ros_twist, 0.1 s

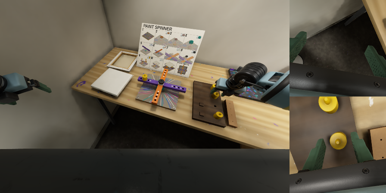R 526 -428 58, 32 -12 -94, -35 -94 0, 48. L 404 461 191, 38 22 -90, 51 -86 0, 110. Base. Head 0 53. Camera 163 0 505, 60 0 -80, 0 -100 0

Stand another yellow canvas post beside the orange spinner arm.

right_twist: {linear: {x: -0.001, y: -0.003, z: -0.053}, angular: {x: 0.00, y: 0.00, z: 0.00}}
right_gripper: {position: 0.048}
left_twist: {linear: {x: 0.000, y: 0.000, z: 0.000}, angular: {x: 0.00, y: 0.00, z: 0.00}}
left_gripper: {position: 0.110}
cmd_vel: {linear: {x: 0.000, y: 0.000}, angular: {z: 0.00}}
head: {pan: 0.00, tilt: 0.00}
